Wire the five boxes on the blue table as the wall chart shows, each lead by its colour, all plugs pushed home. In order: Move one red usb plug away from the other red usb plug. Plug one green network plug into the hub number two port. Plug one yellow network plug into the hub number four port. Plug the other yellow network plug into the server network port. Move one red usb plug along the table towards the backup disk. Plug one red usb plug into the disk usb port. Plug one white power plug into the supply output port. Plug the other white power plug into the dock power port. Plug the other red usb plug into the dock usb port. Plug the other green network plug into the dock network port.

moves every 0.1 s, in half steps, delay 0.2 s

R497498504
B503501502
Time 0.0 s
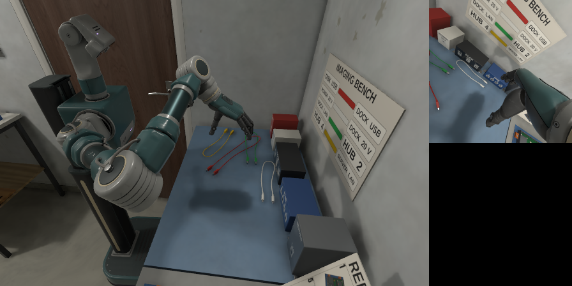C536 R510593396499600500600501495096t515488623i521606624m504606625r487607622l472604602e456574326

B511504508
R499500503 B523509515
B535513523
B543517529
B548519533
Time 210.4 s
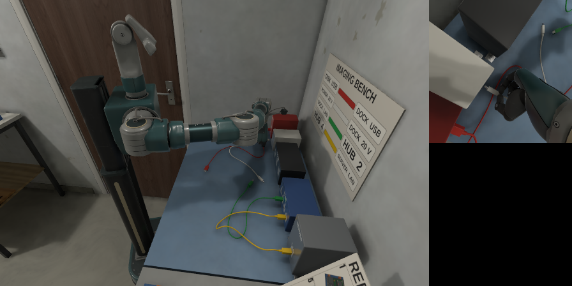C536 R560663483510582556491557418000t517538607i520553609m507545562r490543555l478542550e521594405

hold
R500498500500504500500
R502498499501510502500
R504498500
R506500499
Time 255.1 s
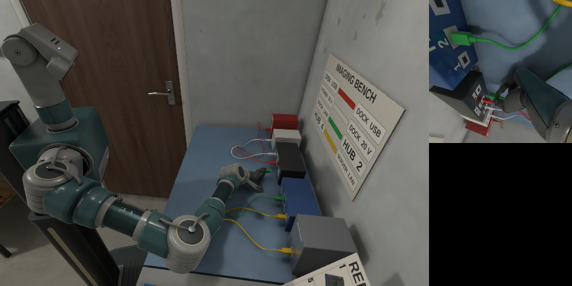C536 R549661420571504571497600497002t515534624i516555626m507545562r490543556l478542551e480616317

hold
hold
R499498503
hold
hold
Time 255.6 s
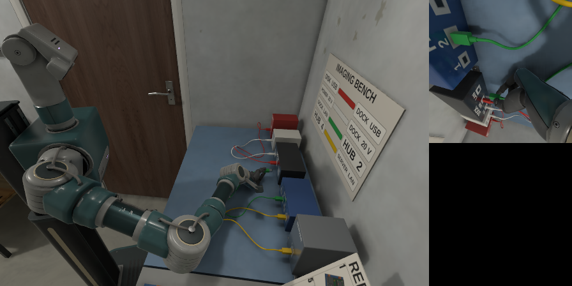C536 R549661420571504571497600497002t515533625i516555626m507545563r490543556l478542551e480616317

hold
R500500500501502502500
R503500501500502504500
R505502502501504511500
R510502501502504512500e508482511
R512504500503506514500
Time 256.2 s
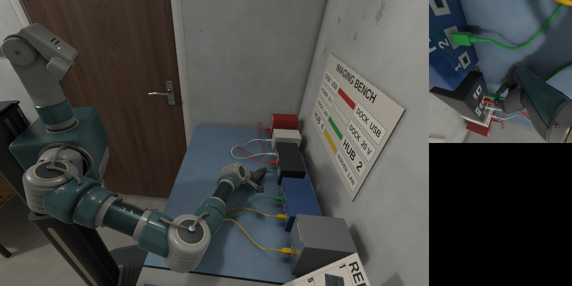C536 R550661420571505570496600497002t515533625i516555626m507545563r490543556l478542551e480616318

R513502500502504512500
R511500499
R507500501
hold
R498498501500502500500
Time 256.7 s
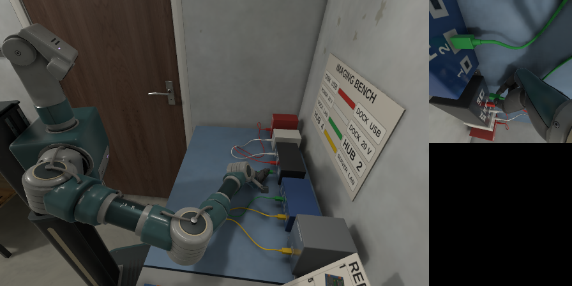C536 R553662419573511568486599500002t515533625i516555626m507545563r490543556l478542551e482612320

hold
hold
hold
R504502503501498502500
R510502501
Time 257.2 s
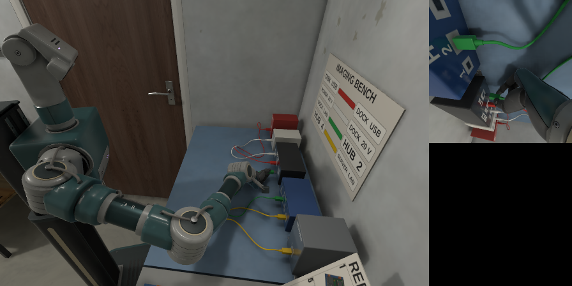C536 R554662419573511567486599500002t515533625i516555626m507545563r490543556l478542551e482612320

R512500500501498502500
R509498500
R506498499
R506498499
R507498501
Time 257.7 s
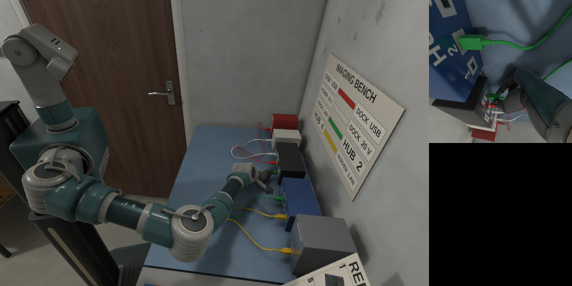C536 R556662419572511568484599500002t514533624i516555626m507545563r490543556l478542551e482612321

R510498501t502513496i502487495
Rt503515496i503485494
Rt503516495i503483493
Rt503518494i503481492
Rt504520493i504479491
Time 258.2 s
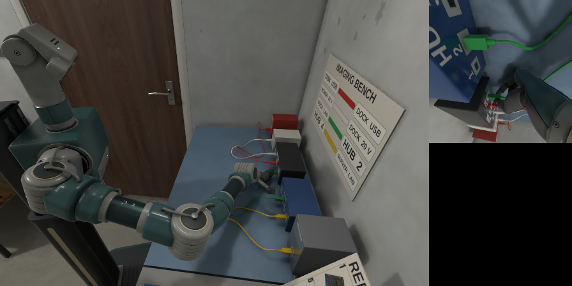C536 R558662419572511568484599500001t513534624i516555626m507545563r490543556l478542551e482612322

Rt504520493i502478490
hold
Rt506527489i505471486
Rt507532486i507466482
R499496503t508534484i507464480
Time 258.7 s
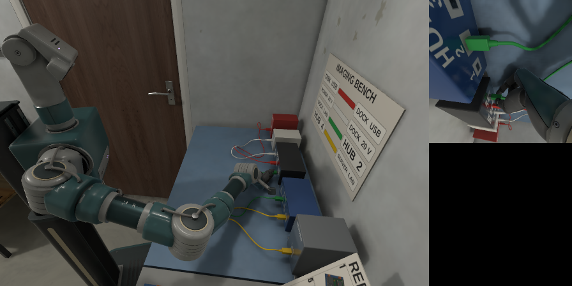C536 R558662419572511568484599500000t511535624i516555626m507545563r490543556l478542551e482612322

R503494501503500501500i507464479
R505494502504500503500
R507494501504500503500
R510494501504500503500
R514492501504502503500
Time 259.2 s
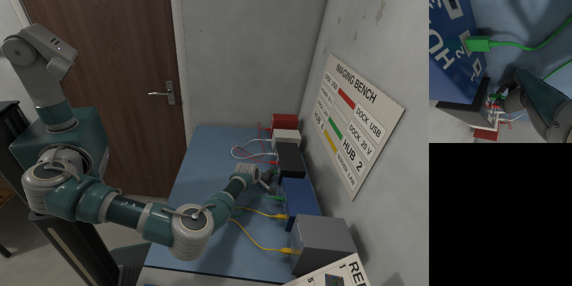C536 R558662418572511568483599502000t510536624i516555626m507545563r490543556l478542551e482612322

R514492501504502503500
R516492500504502500500
R519492501504500500500
R521490500505502502500
R521488500
